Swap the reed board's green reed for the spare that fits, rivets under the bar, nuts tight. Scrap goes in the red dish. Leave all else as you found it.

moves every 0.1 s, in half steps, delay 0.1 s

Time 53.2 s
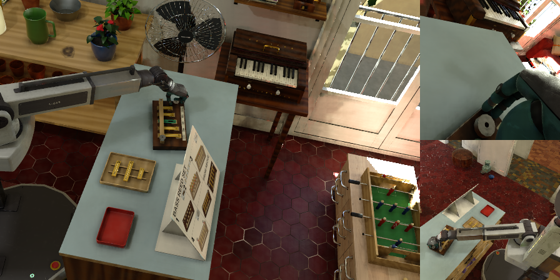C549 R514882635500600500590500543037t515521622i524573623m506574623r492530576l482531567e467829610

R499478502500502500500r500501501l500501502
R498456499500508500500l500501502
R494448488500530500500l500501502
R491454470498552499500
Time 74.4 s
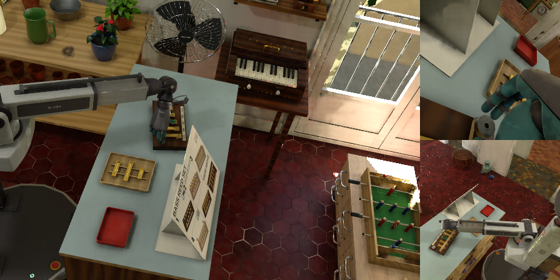C549 R502876574502600500470501405033t515523622i524572623m506571623r492531578l482533570e482824595

R497500500500504503500
hold
hold
R497502503t500502500i500496500m500498500
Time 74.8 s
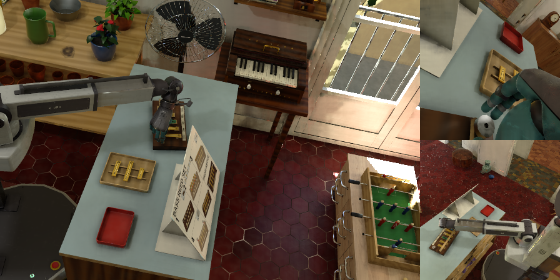C549 R502876574500600500465500406033t515523622i524572623m506571623r492531578l482533570e483824594

Rt500505500i500493500m500495500
R497502503500498500500t500505500i500493500m500495500
R499500502498496499500t500505500i500493499m500495500
R499500502498490499500t500505500i500497500m500495500
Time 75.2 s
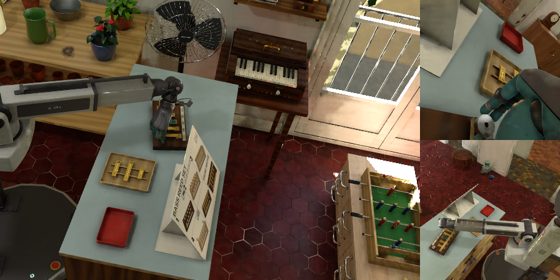C549 R502876574500600500466500406024t515528622i524566623m506567623r492531578l482533570e482824595

R497502503500480500500t500503499i500497499m500499499
R497502503500450500500t501510497i499494499m500496498r500499497l501499498
R499502502500418500500t501513495i498491498m500494497r500499496l501499496
R497500500500400500500r500499496l502499496
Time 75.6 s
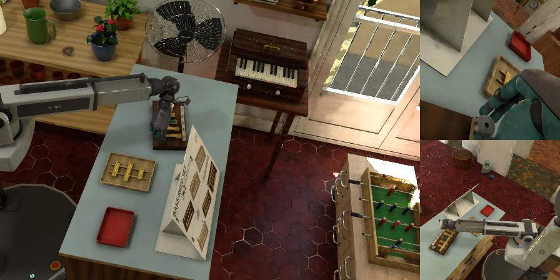C549 R502876574500600500491500400021t516529622i524564623m506566623r492531577l482532569e473824594

R496500502500396500500t501515495i499491498m500493498r500499496l502500496
R496500502501396498500t501517494i499491498m500493498r500499496l502500496
R497500500500396497500t500518494i499490498r500499496l501499496
R497500500500396497500i498490498m500493497r500499496l501499496
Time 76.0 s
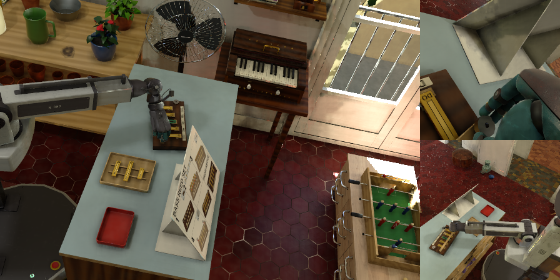C549 R502876574499600500561501421020t516529622i524563623m506564623r492530573l484531564e456824584

R497500500501396498500r500499496l500499496
R497500500501398498500i498491498r500499496
R497500500501398498500r500499496l500500498
R497500500501398498500
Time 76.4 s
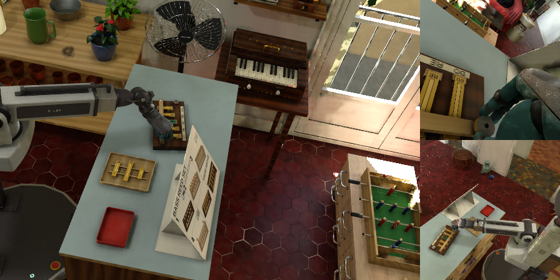C549 R502876574499600499599501483020t516529622i524563623m506564622r492528568l483530559e448823568

R498500499501396498500r500500497l500501498
R498500499503396500500
R498500499503396500500
R500500500503396500500r500501498
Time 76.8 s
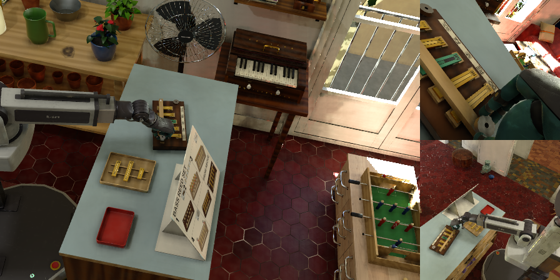C549 R502876574500600499584501554020t516529622i524563623m506565622r492528565l483531557e456823553

R500500500502396501500
R500500500502396501500
R502500501502396501500
R502500501502396501500
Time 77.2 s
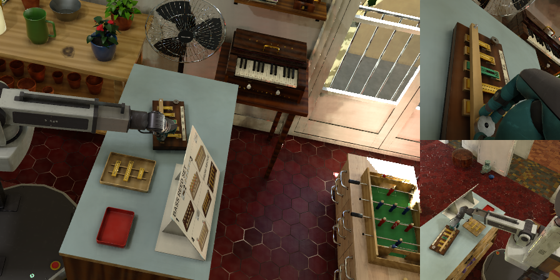C549 R502876574501600499525501597020t516529622i524563623m506565622r492529564l483531556e474823547

R502500501500404503500
R502500501500438503500
hold
hold
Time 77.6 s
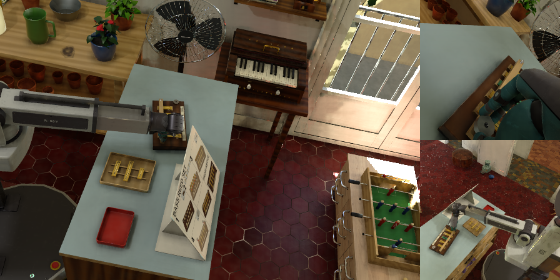C549 R502876574501600500470501596020t516529622i524563623m506564622r492529564l483531556e486823549

hold
Rt500509497i499495499m500497499
R502500501500502500500t500501500i500501500m500501500r500500501
R502500501500508500500t500499500r500499500
R500500503500520500500r500500499
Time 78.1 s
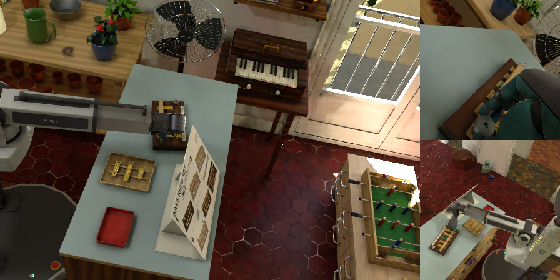C549 R502876574500600500472500596023t516528622i525565623m506566623r493529565l483531556e486823549

R499502502500552500500t500499500i499500500m500501500r500500499
R499502502500584500500t500499500i500501500
R496500502498600499500t500495500i499504500m500505500r500500501l500500501
R496500502500602497500t499494499i500509499m500505500r500500504l500500502
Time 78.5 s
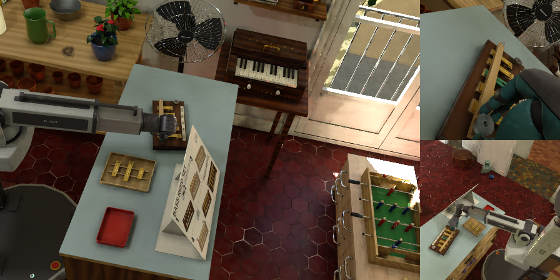C549 R502876574499600499523501597027t516526622i524568624m506568623r493528565l483531556e473823547

R496500502500604497500t499497500i499506499r499502509l499500507
R496500502500604497500t499500500i500502499m500501500l499500510
R497502503500604497500r499502508l499501507
R497502503500604497500l500501506
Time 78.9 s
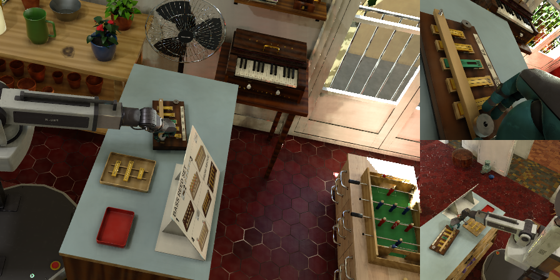C549 R502876574499600500583501556034t515523622i524573623m506571623r492530574l482531565e455823554

R496500505498604499500i500499500r500501503l500501505
R496500505497604497500
R499500504497604497500r500500501
R499500504497604497500
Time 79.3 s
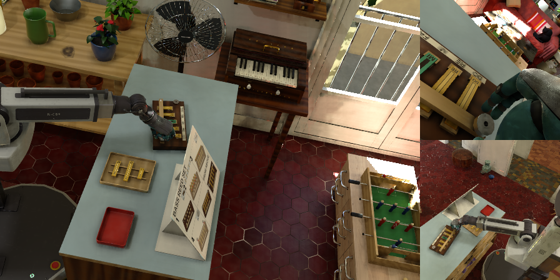C549 R502876574499600501599501485033t515523622i524572623m506571623r492531578l482532570e448823569

R500500503497604497500
R500500503497604497500
R500502503497604500500
R497502503499604502500
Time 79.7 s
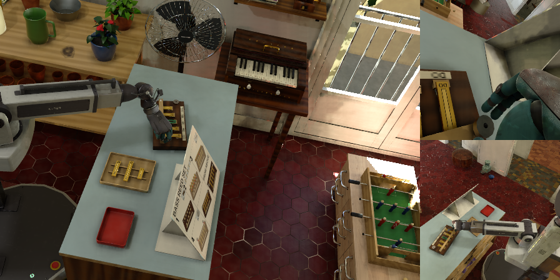C549 R502876574501600501562500422033t515523622i524572623m506571623r492531578l482532570e456823585

R497502503499604502500
R499500504499604502500
R500500503497604503500
R499500502497598503500
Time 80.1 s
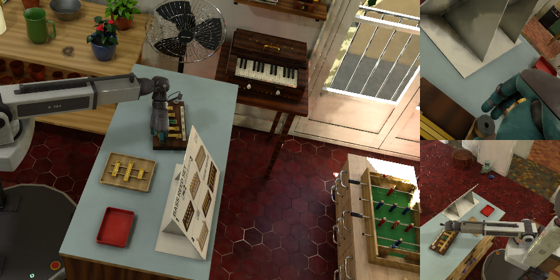C549 R502876574501600501493501400033t515523622i524572623m506571623r492531578l482532570e475824594

R497500503497564503500
hold
hold
hold
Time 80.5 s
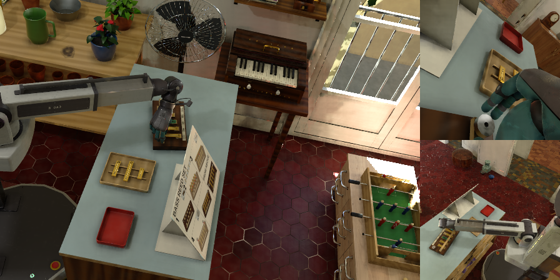C549 R502876574500600500465500406033t515523622i524572623m506571623r492531578l482532570e482824595

Rt500502500m500499500
R499502502500498500500t500505500i500497500m500496500
Rt500508500i500493500m500492500
R499500502500496500500t500505500i500490500m500496500
R499500502500492500500t500499500i500497500m500496500
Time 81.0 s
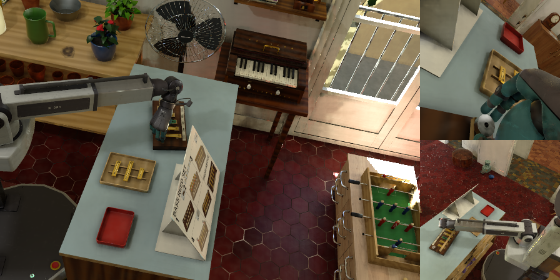C549 R502876574500600500467500406023t515528622i524566623m506566623r492531578l482532570e482824595

R499500502500482500500t500502499i500501500m500499500
R499502502500450500500t501510497i499499499m500496499r500500498l501500499
R499502502500416500500t501516495i499494498m500494497r500499496l501499496
R496500502498400499500i499494499l502499496
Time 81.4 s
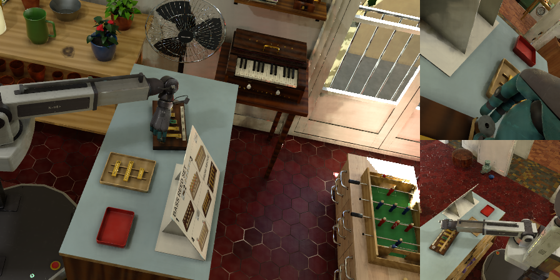C549 R502876574499600500501500400021t516529622i524565622m506565623r492531577l482532569e473824594

R496500502500398497500t501515495i499494499m500493497r500499496l502499496
R497500500501396498500t501517494i499494499m500492497r500499496l502500496
R497500500500396500500t501517494i499493498m500491497r500499496l501499496
R497500500500396497500r500499496l501499496
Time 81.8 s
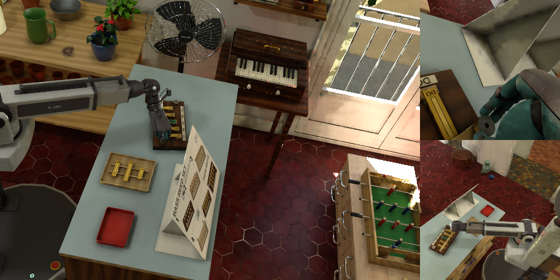C549 R502876574499600500568501427020t516529622i524564623m506565622r492530572l484531563e456823585

R497500500501398498500t500518494r500499496l500499496
R497500500501398498500
R498500499501396498500r500499496
R498500499501396498500
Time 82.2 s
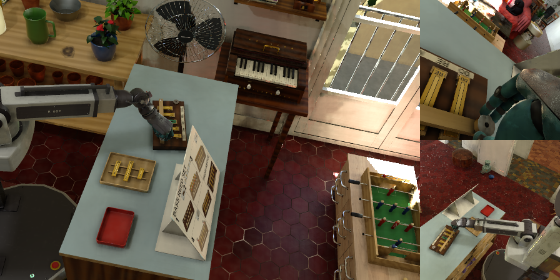C549 R502876574499600499600501493020t516530622i524565622m507565622r492528569l484530559e448823568

R500500500503398500500t499517494r500500496l500501499
R500500500503398500500
R500500500503396500500
R502500501503396500500r500500497l501501500
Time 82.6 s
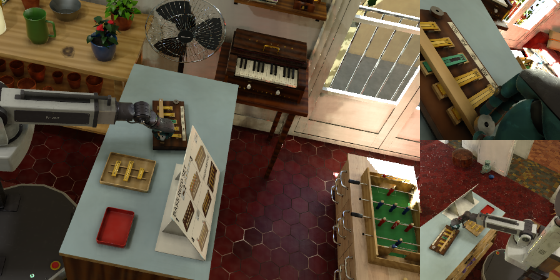C549 R502876574500600498579501562020t517530622i524565622m507565622r492528566l483531557e456823554

R502500501503396500500
R502500501503396503500
R500500503503396503500
R500500503502396501500
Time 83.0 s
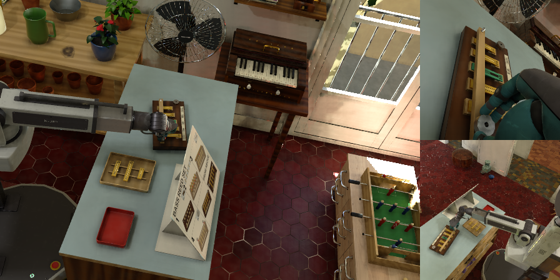C549 R502876574501600499516501599020t517530622i524565622m507565622r492528565l484531556e474823547

R500500503502404501500
R502500501500438503500
R500500503500476503500t498516494
hold
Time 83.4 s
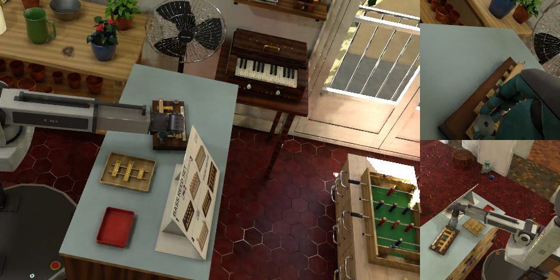C549 R502876574501600500470501595020t516530622i524565622m507565623r492528565l484531556e486823549

hold
Rt498512496i499494499m499493498
R500500503500502500500t499504499i500498500m500498499r500500499l500500501
R500500503500508500500t500499500i500501500m500501500r500500501l501500500
R500500503500520500500r499500500l501500500
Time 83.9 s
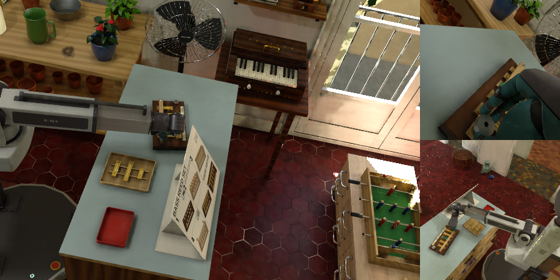C549 R502876574501600500472500596022t517529622i524566623m506566623r492528565l483531556e486823549

R499502502500552500500t500499500i500501500m500501500r500500499l501500500
R499502502500584500500i500501500m500501500r500500499l499500500
R496500502500600500500t500497500i500503500m500503500l499500500
R496500502500604500500t500497500i500503500m500503500
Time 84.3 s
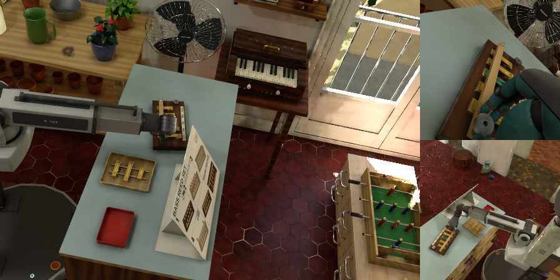C549 R502876574500600499523501597026t516527622i524568623m506568623r492528565l483531556e473823547

R496500502500604497500t500496500m500503500r500500502l500500502
R497500503500604497500t499498500i499502500m500502500r500501506l500500504
R496500505500604497500i499501500l500500507
R497502503500604497500m500501500r499502508l500500510
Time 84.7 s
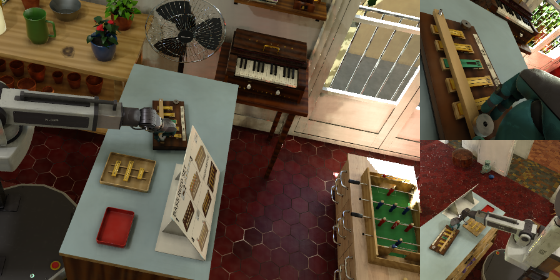C549 R502876574499600500583501556032t516524622i524571623m507571623r492529570l483531560e455823554

R497502503498604499500r499502507l500501509
R496500505498604499500r499501503l500500505
R498500506497604497500r500501502l500501502
R499500504497604497500l500501502
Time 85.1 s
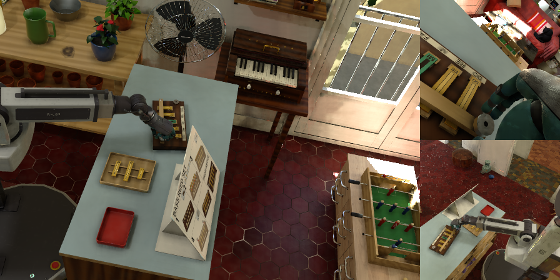C549 R502876574499600501599501485033t515524622i523571623m507571623r491531577l482531568e448823569

R500500503497604497500r500500501
R500500503497604497500r500500501l500501502
R499500504497606500500
R497500503497606500500
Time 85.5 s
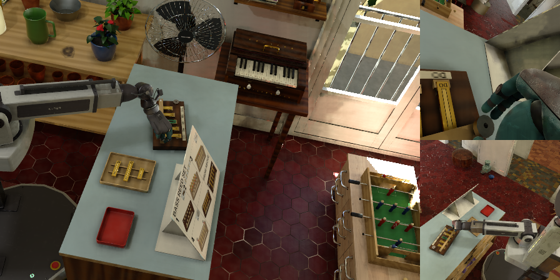C549 R502876574501600501562500422033t515524622i523571623m507571623r491531578l482532570e456823585

R499502502497604500500l500500501
R499502502499604502500
R500500503499604502500
R499500504499598502500
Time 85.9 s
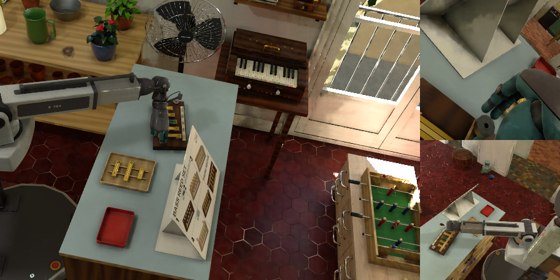C549 R502876574501600500493501400033t515524622i523571623m507571623r491531579l482532570e474824594

R499500504497564503500
hold
hold
hold
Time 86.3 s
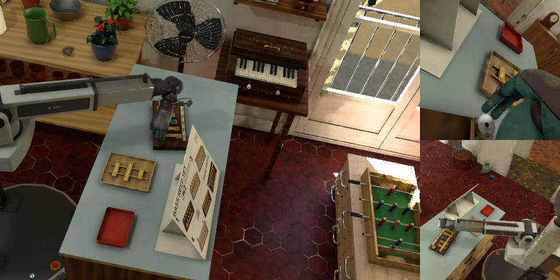C549 R502876574500600499465499406033t515524622i523571623m507571623r491531579l482532570e483824595

Rt500504500i500498500m500497500
R497502500500498500500t500505500i500495500m500493500
Rt500505500i500491500m500495500
R499500502500496500500t500504500i500496500m500495500
R499500502500492500500t499499500i500496500m500495500
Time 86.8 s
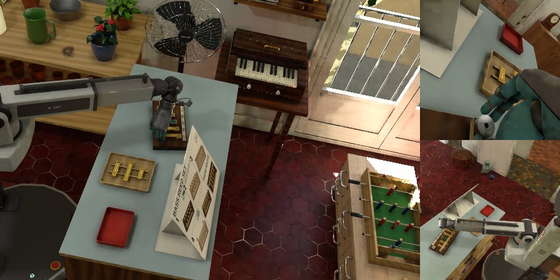C549 R502876574500600499466500406023t516527622i524565623m507566623r491531579l482532570e482824595

R497502503500482500500t500505498m500497499r500500499
R497502503500450500500t501512496i499494498m500495497r500499496l501499497
R497502503500416500500t501515495i499494498m499494497
R496500502501400498500t501515495i499493498m499493497r500499496l502499496
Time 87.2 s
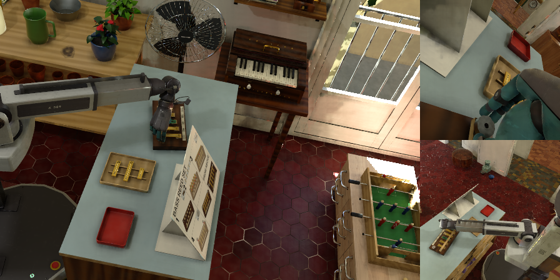C549 R502876574500600500491500400021t516529622i524564623m506565623r492531577l482532568e473824594

R497500500501396498500t501516495i499492498m500492497r500499496l502500496
R497500500500396500500t501517494i499491498m500492497r500499496l502500496
R497500500498398499500r500499496l501499496
R497500500500398497500t500517494r500499496l500499496
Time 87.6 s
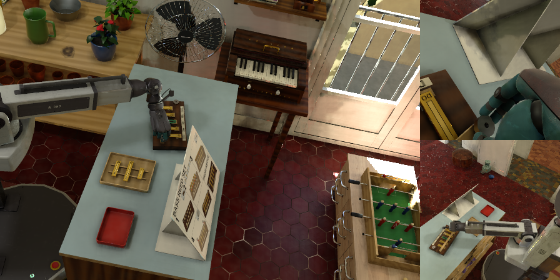C549 R502876574499600500561501421020t516529621i524564623m506564622r492530573l484531563e456823585

R497500500501396498500
R497500500501396498500r500499496l500500497
R497500500501398498500r500499496
R497500500503398500500
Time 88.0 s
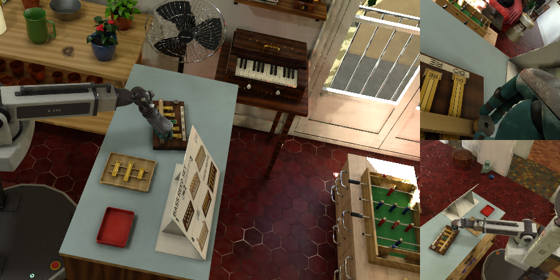C549 R502876574499600499599501483020t516529621i524564623m506564622r492528569l483530559e448823568

R498500499503398500500r500500496l500501499
R500500500503396500500
R500500500503396500500
R500500500503396500500
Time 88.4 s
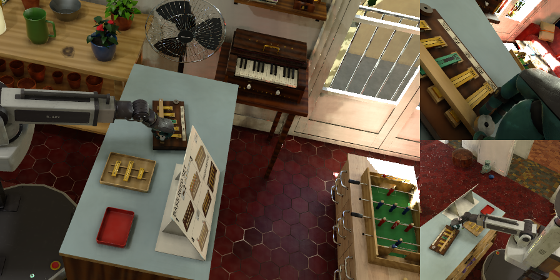C549 R502876574500600498584501554020t516530621i524564623m506564622r492528565l483531557e456823554

R500500500503396500500
R500500503503396503500t499516495i498490498r500501498
R500500503503396503500
R502500501500396503500
